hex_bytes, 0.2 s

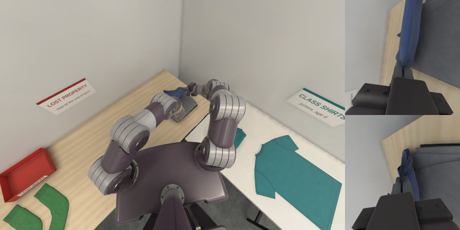R 110 750 655, -54 62 57, 43 78 -45, 8. L -28 754 514, -33 60 73, 42 79 -45, 8. Base. Camera 1659, 0 88 48, 100 0 0

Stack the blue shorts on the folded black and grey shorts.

7FD8BD7E0800800800F0E8138B17DC800800800F26800800800
